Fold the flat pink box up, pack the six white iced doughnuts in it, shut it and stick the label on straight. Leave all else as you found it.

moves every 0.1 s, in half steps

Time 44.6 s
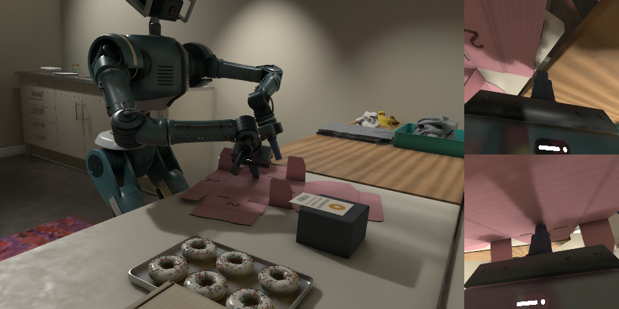C514 R523588531522576561406500534000e436548492 L546585574539591487531500595000e542517652

hold
hold
hold
L499502498
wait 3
L498514496
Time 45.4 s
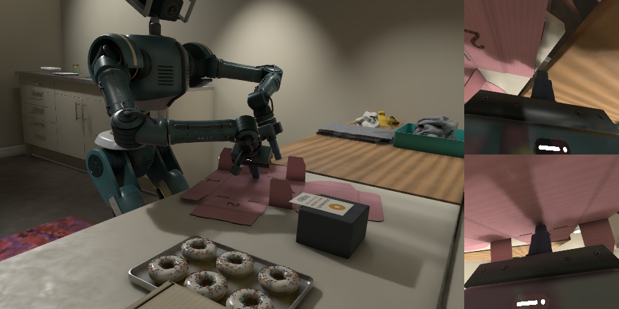C514 R523588531522576561406500534000e436548492 L546585574539591487531500595000e542517652

L498526494
L498528494
L499522498
L502512499
L503506501
hold
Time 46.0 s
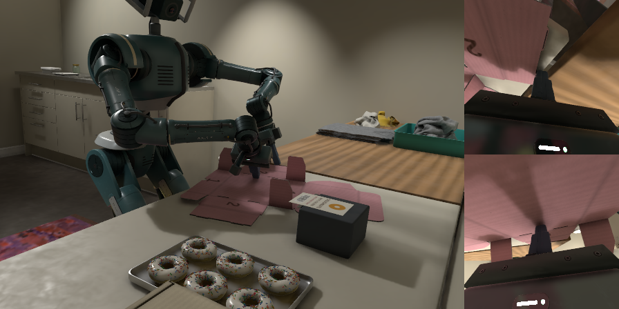C514 R523588531523576561406501534000e436548492 L545590573539591487532500595000e542520650

hold
L500504496
L498502490
L495502483
L494502481
hold
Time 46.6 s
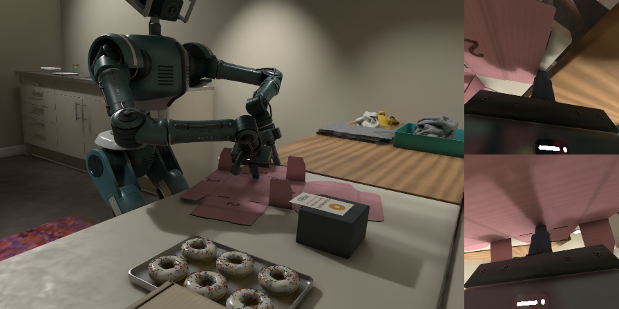C514 R523588531522576561406501534000e436548492 L545590572539591489531498595000e541520648

hold
hold
hold
hold
L496496486
L496488486e502488499
